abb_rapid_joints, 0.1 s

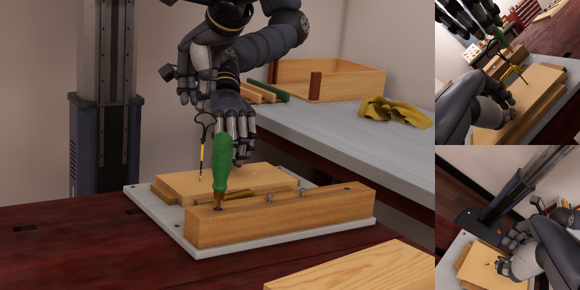R joints 66 15 -80 67 98 -105 -123, 465 -70 159, 0 0 -100, -100 5 0, 29, tips 15 25 125, 21 69 125, 4 69 126, -12 70 122, -27 72 109. L joints 8 25 -61 103 -32 -47 64, 431 9 37, 36 -13 -92, -87 32 -38, 1, tips 15 -39 124, 21 -56 125, 4 -56 125, -13 -56 121, -28 -58 109. Torso joints 916. Base. Camera 1334 -536 391, -82 49 -29, 49 87 7
T_ROB_R: MoveAbsJ [65.8,14.8,-80.4,67.5,97.9,-105.1,-122.8], vmax, fine, tool0;
T_ROB_R: g_MoveTo 28.8;
T_ROB_R: Set_thumb [15.2,24.9,124.6];
T_ROB_R: Set_index [21.1,68.6,125.4];
T_ROB_R: Set_middle [3.8,68.7,125.6];
T_ROB_R: Set_ring [-12.4,69.6,121.8];
T_ROB_R: Set_little [-27.5,71.6,109.2];
T_ROB_L: MoveAbsJ [8.0,24.8,-61.3,103.4,-32.4,-46.5,64.4], vmax, fine, tool0;
T_ROB_L: g_MoveTo 1.4;
T_ROB_L: Set_thumb [14.9,-39.2,124.0];
T_ROB_L: Set_index [21.4,-55.8,125.0];
T_ROB_L: Set_middle [3.9,-55.5,125.4];
T_ROB_L: Set_ring [-12.8,-56.0,121.4];
T_ROB_L: Set_little [-27.6,-58.3,109.0];
Set_torso [915.9];
Set_base [0.0,0.0,0.0];

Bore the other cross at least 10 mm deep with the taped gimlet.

T_ROB_R: MoveAbsJ [65.5,14.0,-80.4,65.8,97.9,-105.1,-122.9], vmax, fine, tool0;
T_ROB_R: g_MoveTo 28.4;
T_ROB_R: Set_thumb [15.4,24.8,124.7];
T_ROB_R: Set_index [21.1,68.3,124.9];
T_ROB_R: Set_little [-27.2,71.7,109.2];
T_ROB_L: MoveAbsJ [7.8,24.6,-61.4,102.4,-32.5,-46.1,64.6], vmax, fine, tool0;
T_ROB_L: g_MoveTo 15.9;
T_ROB_L: Set_thumb [15.1,-24.3,127.1];
T_ROB_L: Set_index [21.0,-55.7,125.0];
T_ROB_L: Set_middle [4.0,-55.7,124.7];
